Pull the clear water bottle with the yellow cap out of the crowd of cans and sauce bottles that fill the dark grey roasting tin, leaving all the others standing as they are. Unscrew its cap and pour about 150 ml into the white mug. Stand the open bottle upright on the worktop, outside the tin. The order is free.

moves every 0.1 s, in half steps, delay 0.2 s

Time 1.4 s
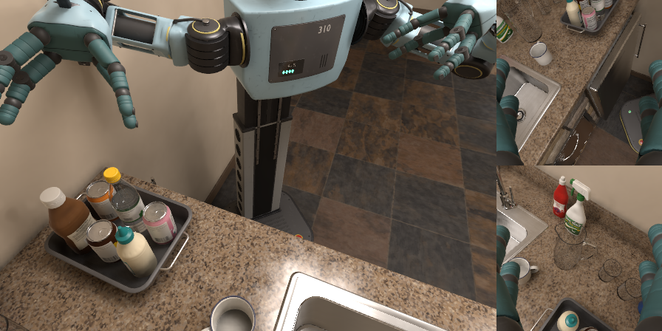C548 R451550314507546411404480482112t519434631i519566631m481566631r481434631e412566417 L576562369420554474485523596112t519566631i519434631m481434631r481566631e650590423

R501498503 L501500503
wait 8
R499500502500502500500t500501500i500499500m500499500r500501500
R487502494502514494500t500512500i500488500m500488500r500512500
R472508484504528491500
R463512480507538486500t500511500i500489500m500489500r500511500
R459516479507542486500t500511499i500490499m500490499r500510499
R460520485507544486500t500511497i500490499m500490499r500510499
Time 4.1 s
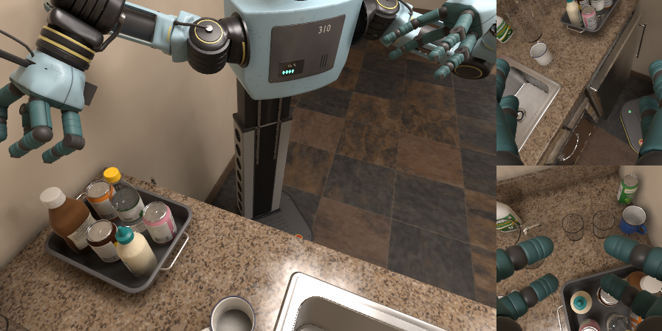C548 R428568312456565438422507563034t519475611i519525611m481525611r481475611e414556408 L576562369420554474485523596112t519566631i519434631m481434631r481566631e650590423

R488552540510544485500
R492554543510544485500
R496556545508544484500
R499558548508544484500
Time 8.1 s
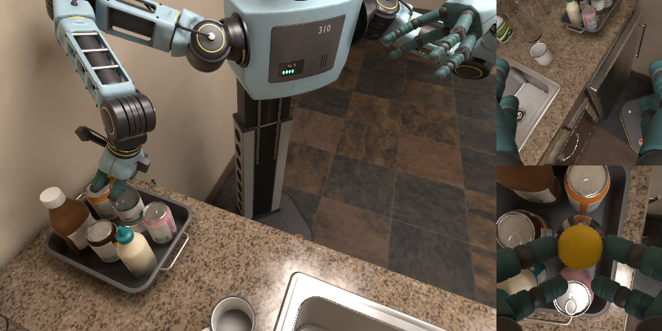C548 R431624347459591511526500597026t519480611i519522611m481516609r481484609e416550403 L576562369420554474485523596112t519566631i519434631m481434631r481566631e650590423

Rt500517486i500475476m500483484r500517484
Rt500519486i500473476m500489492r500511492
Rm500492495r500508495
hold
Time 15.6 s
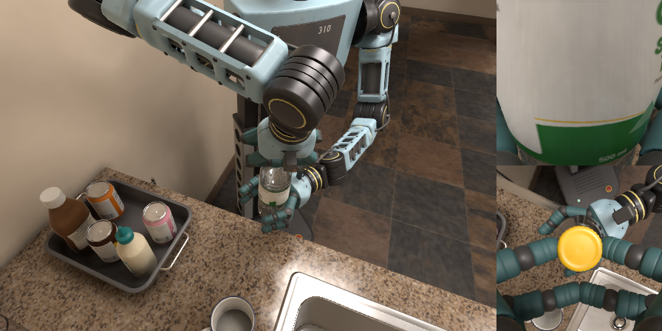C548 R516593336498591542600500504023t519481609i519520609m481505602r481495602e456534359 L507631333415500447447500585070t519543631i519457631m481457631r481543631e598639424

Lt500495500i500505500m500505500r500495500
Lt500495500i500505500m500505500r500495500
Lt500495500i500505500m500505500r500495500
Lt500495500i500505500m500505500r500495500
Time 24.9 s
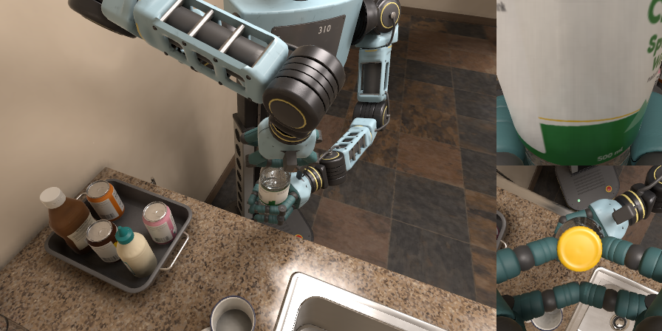C548 R516593336498591542600500504023t519481609i519520609m481505602r481495602e456534359 L507631333415500447447500585006t519510631i519487629m481488628r481510628e598639424

R505502503500472500500e514512483
R507504504500464500500e516520477
R507504504500464500500e515520478
R504502505500470500500
R504502505500474500500
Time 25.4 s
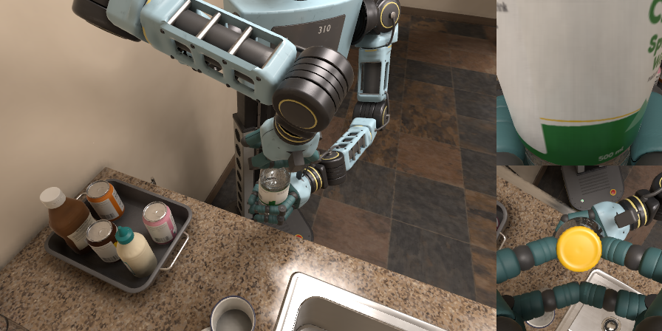C548 R516594336493591542599500516023t519480609i519520608m481505602r481495602e458535357 L507631333415500447447500585006t519510631i519487629m481488628r481510628e598639425

R503500507501480498500t500519487i500475476
R504500505501482498500
R504500505501482498500
R502500504498482499500
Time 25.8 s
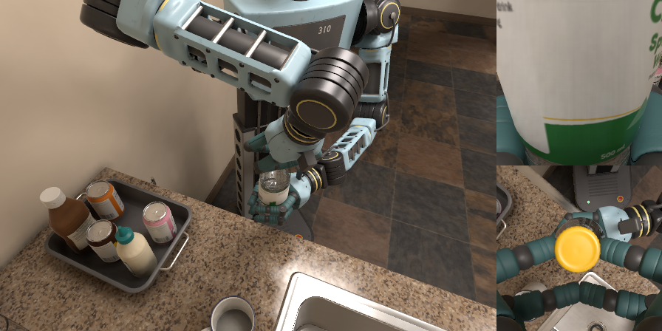C548 R517594336486590540595501531023t519479610i519519607m481505602r481495602e460536355 L507631333416500446446500584006t519509631i519487629m481488628r481510628e598639425

R504500505498482499500
R503500507499482497500
R503500507501482498500t500520485i500476478
R503500507501482498500
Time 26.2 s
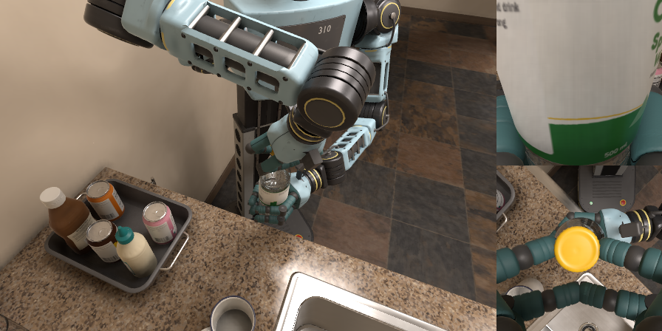C548 R517594336483591539592501539023t519479610i519519607m481505602r481495602e461536355 L507631333416500445445500584006t519509631i519487629m481488628r481509628e597639425

R502500504499482497500
R502500504499482497500
R504500505498482499500
R504500505500482500500
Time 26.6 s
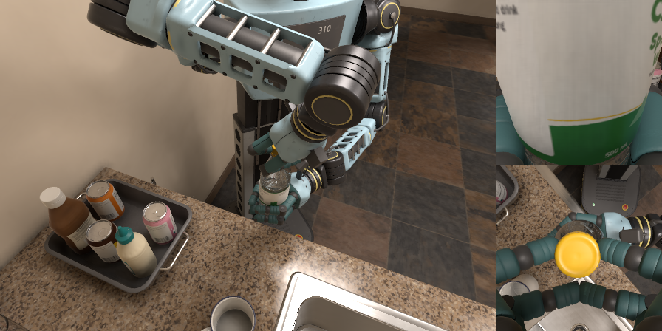C548 R517594336480590538588500547022t519480609i519518607m481505602r481495602e463536354 L507631333416499446446499584005t519509631i519487629m481489628r481509628e597639425

R504500505500484500500
R504500505501484498500i500476479
R504500505501482498500
R502500504500480500500i500477481
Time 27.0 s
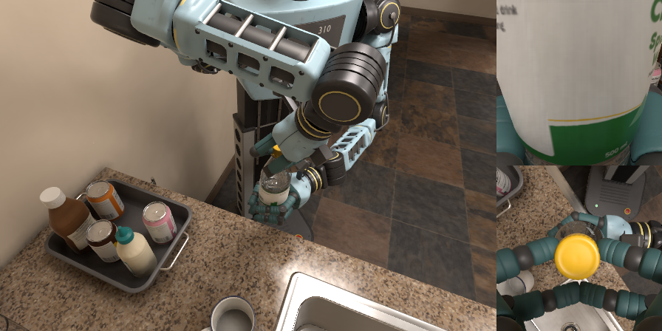C548 R517594336476590535584501555022t519480609i519518606m481505602r481495602e464536354 L507631333416499446446499584005t519509631i519487629m481489628r481509628e597639425

R504500505500478500500
R504500505498476499500t500516488
R504500505500482500500
R503498502500490500500 Li500505499
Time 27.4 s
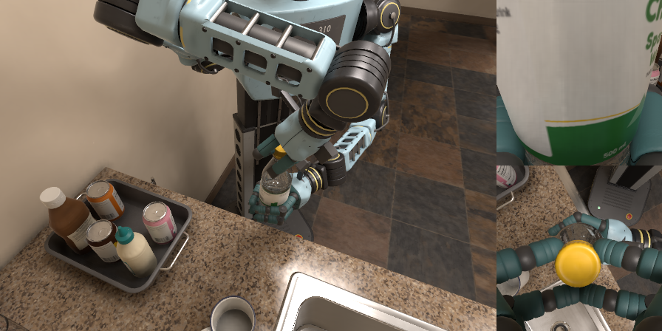C548 R517594337473590533577500564018t519482608i519517606m481505602r481495602e465535354 L507631333415499447447498585005t519508631i519487629m481489628r481510628e597639425

R503498502t500515490i500480483m500489491r500511491 Lm500504499
Rt500514492i500483488m500488491r500512491 Lt500496499i500507498
Rt500513492
R502496504t500512492i500484488m500489492r500511492
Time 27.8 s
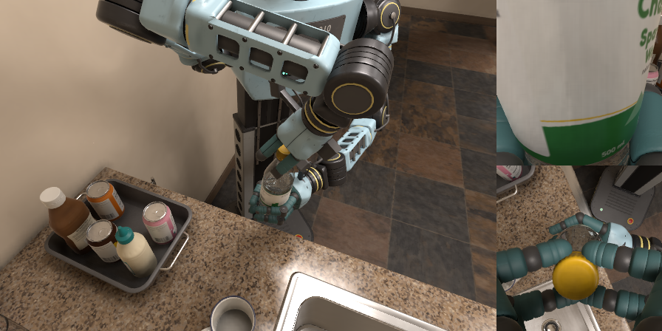C548 R517595337470591530572500570006t519488606i519510603m481505602r481495602e466535354 L507630333415499447447497585006t519508630i519485629m481490628r481511628e597639425

Rr500512491
hold
hold
R501500503t500511492i500485488m500490492r500510492
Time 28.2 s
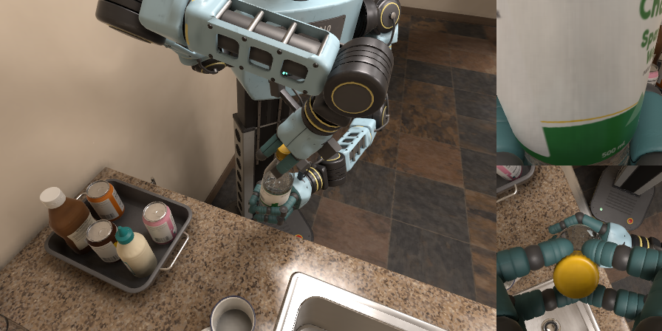C548 R518594337470591530572500570005t519488607i519510606m481505603r481495603e466535354 L507630333415499447447497585007t519508631i519485629m481489629r481511628e597639425

Rt500505497i500493496m500496497r500504497
Rt500499500i500501500m500501500r500499500
Rt500497500i500503500m500504500r500496500
R503500502t500496499i500504499m500506500r500494500
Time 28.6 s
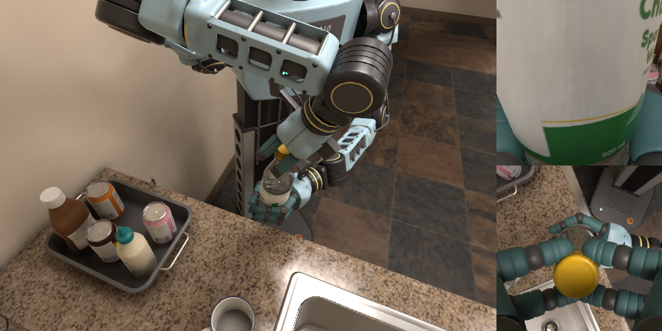C548 R517594337471591530572500570006t519488608i519510606m481505603r481495603e465535354 L507630333415499447447497585007t519508631i519485629m481489629r481511628e597639425

Rt500488501i500512502m500516503r500482503
Rt500484505i500518506m500518508r500476508
Rt500483506m500516508r500481508
Rt500494503i500508504r500491505
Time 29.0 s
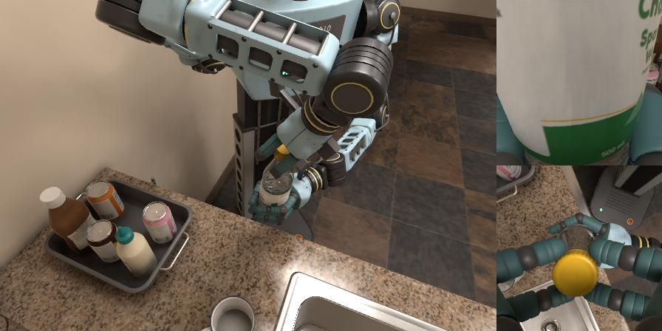C548 R517594337470591530572500570018t519481608i519516607m481512604r481488604e466535354 L507630333415499447447498585007t519508631i519485629m481489629r481510628e597639425

Rt500499500i500502501r500497502
Rt500501499r500499501
Rt500501499
hold
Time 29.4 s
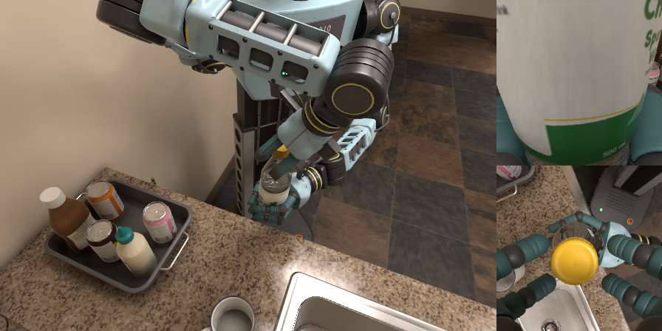C548 R518595337470590531572500570041t519471613i519528612m481527612r481472612e466535354 L507631333415499447447499585006t519508631i519486629m481489629r481510628e597639425

R502498501500512500500
R501498498500526500500
R499498497500538500500
R498496499500542500500
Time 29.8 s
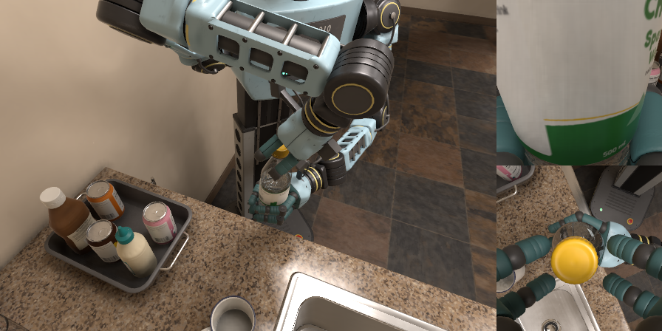C548 R518595337471590531573500569040t519472612i519528612m481528612r481472612e466535354 L507631333415499447447500585006t519508631i519486629m481489629r481510628e598639425

R497496501498542499500
R497496501498542499500
R497498501500542500500e480506501
R498496499500542500500
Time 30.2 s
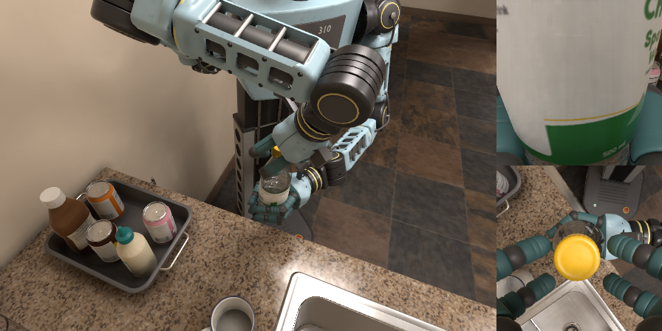C548 R517594336479591537587500549040t519472612i519528612m481528612r481472612e464535355 L507631333415500447447500585006t519508631i519486629m481489629r481510628e598639425

R498496499500542500500
R497496501500542500500
R496496502500542500500
R496496502500542500500
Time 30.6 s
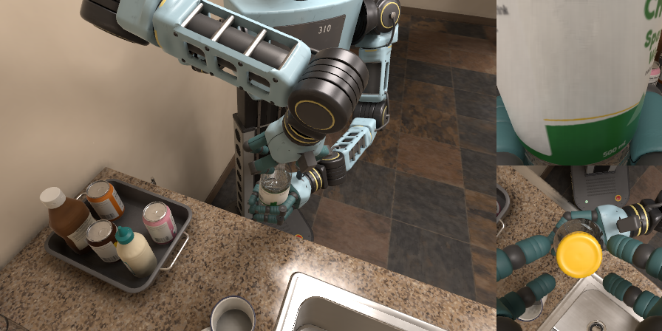C548 R517594335489591541597500525040t519472612i519528612m481528612r481472612e460535356 L507631333415500447447500585006t519508631i519486629m481489629r481510628e597639425

R499496502499532502500
R501498503
hold
R502500504500500500500
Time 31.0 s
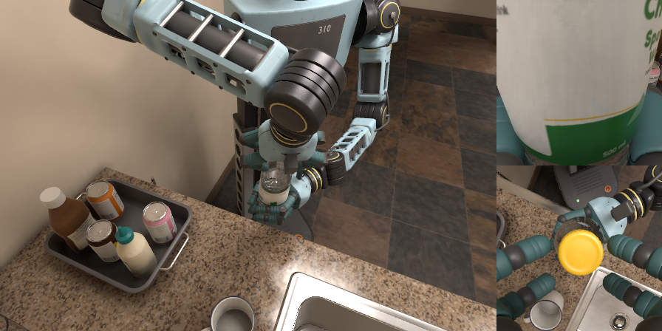C548 R516594335500591542600500501040t519472612i519528612m481528612r481472612e456535358 L507631333415499447447500585006t519508631i519486629m481489629r481510628e598639425

hold
hold
hold
hold
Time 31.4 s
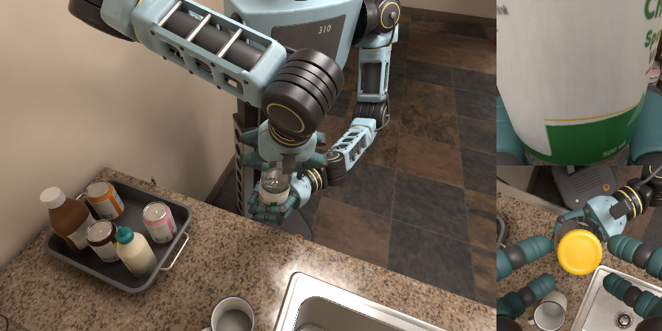C548 R517594335500591542600500499040t519472612i519528612m481528612r481472612e456535358 L507631333415499447447500585006t519508631i519486629m481489629r481510628e598639425

R501498506
hold
hold
hold
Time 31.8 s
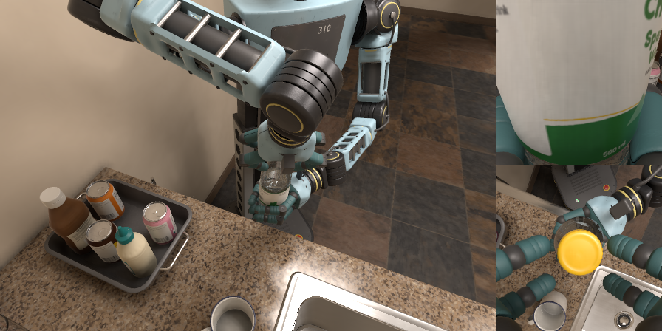C548 R516594335500591543600500499040t519472612i519528612m481528612r481472612e455535358 L507631333415500447447500585006t519508631i519486629m481489629r481510628e597639425

R501502498500494500500t500501500i500499500m500499500r500501500 L503498499497500498500
R502502497500488500500t500506497i500491496m500491496r500509496e510510490 L503498495495500497500
R502502497500486500500t500502498i500498498m500498498r500502498 L504498493493500496500
R503500499500486500500t500507497i500490495m500490495r500510495 L506496492493500496500
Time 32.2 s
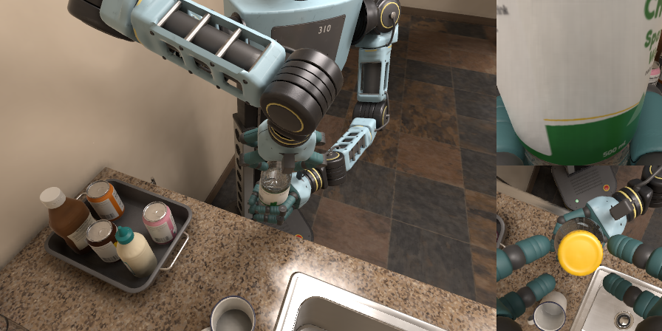C548 R516594335500591543600500500040t519472612i519528612m481528612r481472612e456535358 L507631333415499447447500585006t519508631i519486629m481489629r481510628e597639425

R503500502500490500500t500499500i500503500m500503500r500498500 L505496496
R502498504t500498500
L502498504
hold
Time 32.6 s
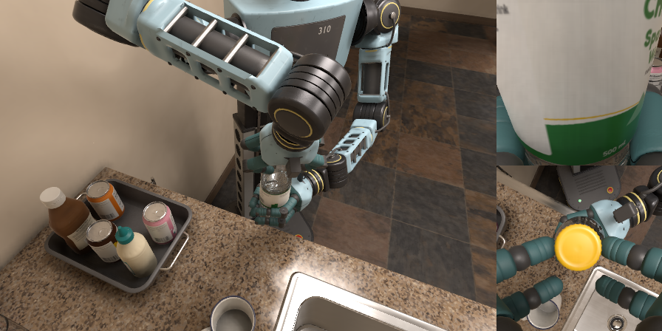C548 R517594334497590543600500508028t519477610i519522609m481521609r481479609e457536356 L507630331415499447447504585006t519508631i519486629m481489629r481510628e597639423

hold
Rt500505499i500495499m500495499r500504499 L501498503500500500500
R502496504t500511499i500489499m500489499r500510499
hold
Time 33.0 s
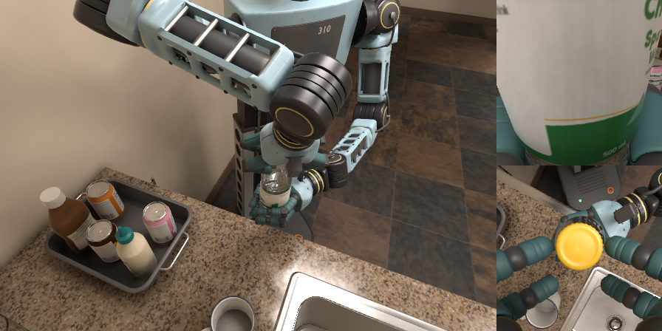C548 R517594334496590543600500509035t519474610i519526610m481526610r481475610e457536356 L507630331415499447447505585006t519508631i519486629m481489629r481510628e597639423

Rt500503499i500497499
Rt500506494i500488491m500493494r500508494
Rt500513488i500479482m500486487r500515486
Rt500517484i500474475m500482481r500518480
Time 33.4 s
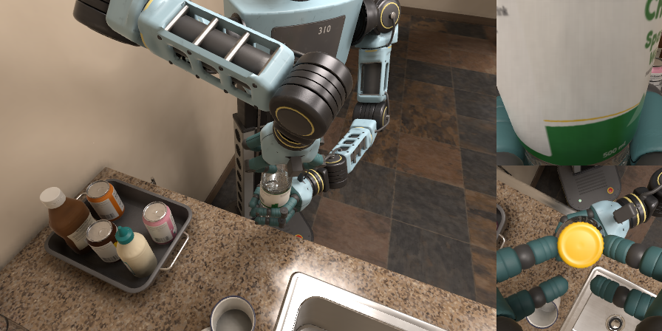C548 R517594334496590543600500508026t519480611i519522611m481516609r481484609e457536356 L507630331415499447447505585006t519508631i519486629m481489629r481510628e597639424

R501498503t500516487i500476478m500487488r500513488
Rt500518487i500474476m500491494r500509494
Rm500492495r500508495
hold
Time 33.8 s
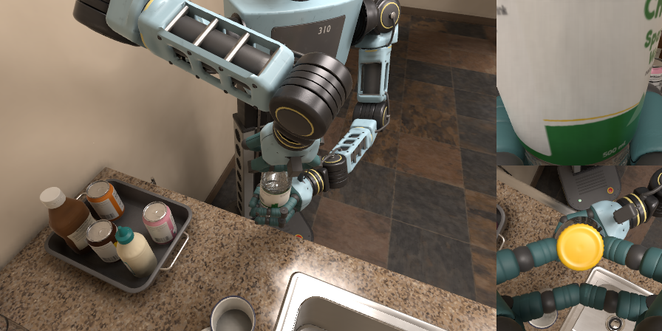C548 R517594334497590543600500509024t519481608i519521609m481505600r481495600e457536356 L507630331415499447447504585006t519508631i519486629m481489629r481510628e597639423

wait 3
R502496504
R502494504
hold
hold
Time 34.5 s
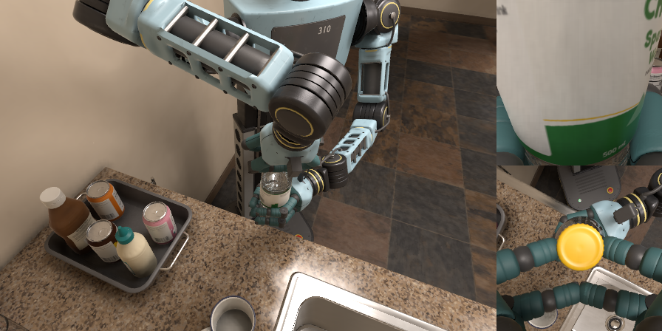C548 R517594334497590542600500509023t519481608i519521609m481505602r481495601e457536356 L507630331415499447447504585006t519508631i519486629m481489629r481510628e597639423

hold
R503498502499488502500
R505502503499474502500
R507504504500464500500
R507504504500464500500
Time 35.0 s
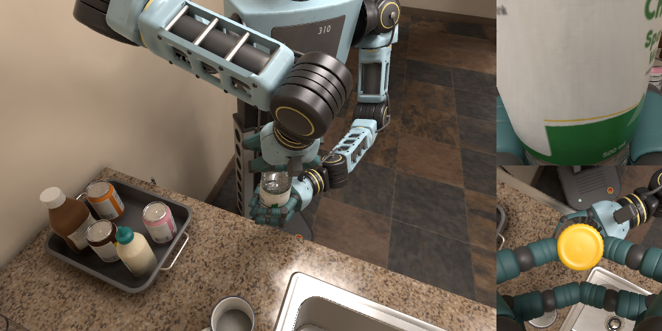C548 R517594334496591542599500510023t519481608i519521609m481505602r481495601e458536356 L507630331415499447447504585006t519508631i519486629m481489629r481510628e597639423

R504502505500470500500
R504500505499476502500
R503500507500480500500
R504500505500482500500
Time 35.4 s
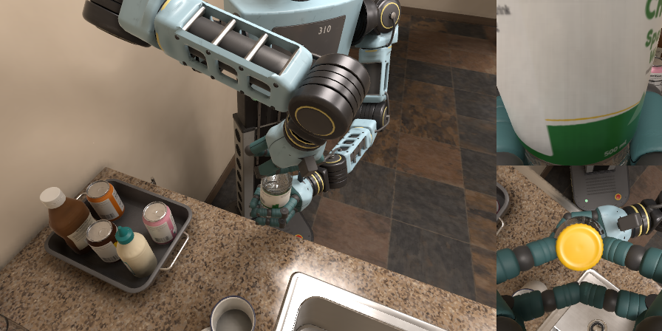C548 R517595334488591541596500530023t519480609i519520608m481505602r481495601e461536355 L507631331416499446446504584006t519508631i519486629m481489628r481510628e597639424

R502500504500482500500
R502500504500482500500i500475479m500491493r500509493
R504500505500482500500
R504500505500482500500
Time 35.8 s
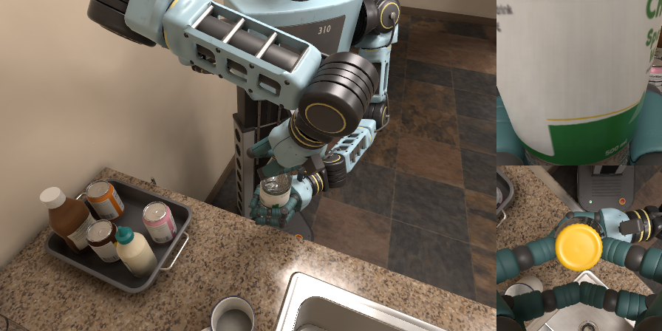C548 R517595334483591539592500539023t519480609i519519607m481505602r481495601e463535355 L507631331416499446446504584006t519508631i519486629m481489628r481510628e597639424

R503498507500482500500
R501498506498484499500e504506493
R501500506498484499500
R501500506498484499500
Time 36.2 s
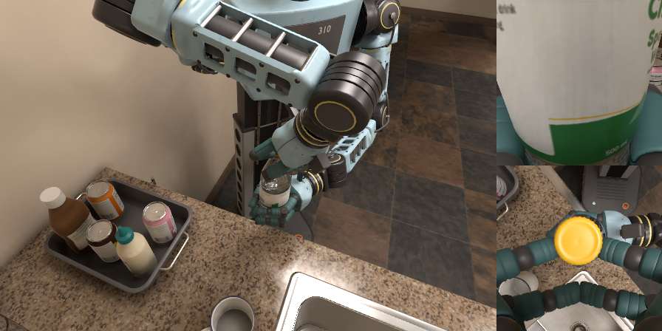C548 R518595334479590538588500547022t519480609i519519607m481505602r481495602e465535354 L507631331416498446446505584006t519509631i519486629m481489628r481510628e597639424

R502500504500484500500i500477481m500491492
R504500505500484500500
R504500505500484500500
R503498507500482500500e503508492
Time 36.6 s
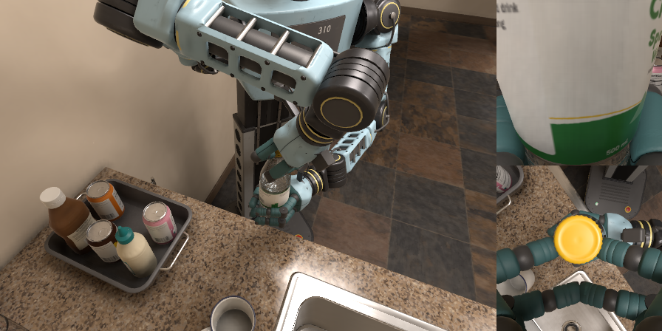C548 R518595334476591535584500555022t519480609i519518607m481505602r481495602e465536354 L507631331416499446446506584006t519509631i519486629m481489628r481510628e597639424

R503498507500482500500 L503498502
R500498507500482500500
R501500506498480499500e503510492
R503500507498478499500
